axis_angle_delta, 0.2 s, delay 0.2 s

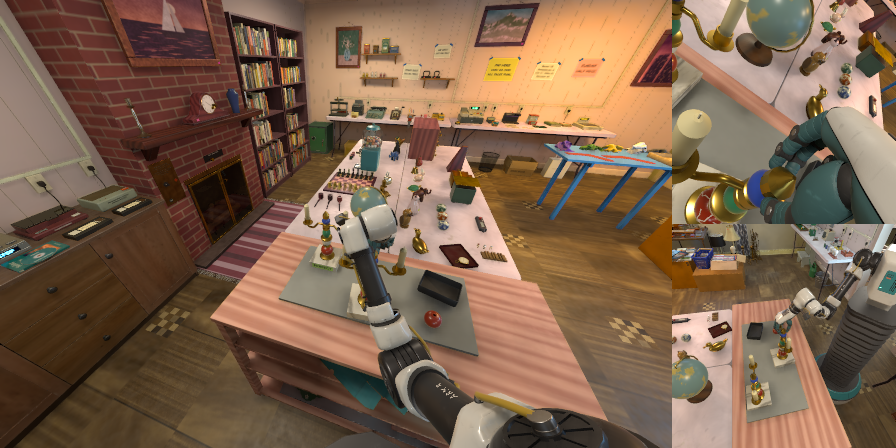R 519 -350 1061, 0 0 -100, 75 -66 0, 23, tips 15 24 125, 24 62 126, 6 61 125, -10 40 66, -22 39 59. Base. Camera 74 -37 1556, 75 -31 -58, -38 -93 0

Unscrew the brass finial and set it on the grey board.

position: 0.0 0.2 0.0; rotation: 0.00 0.00 1.00 48.3; gripper: 0.6; thumb: 0.1 1.4 -0.3; index: -0.1 -0.8 -0.2; middle: 0.0 -0.7 -0.2; ring: 0.0 0.0 -0.5; little: 0.2 0.0 -0.5
base: 0.0 0.0 0.0
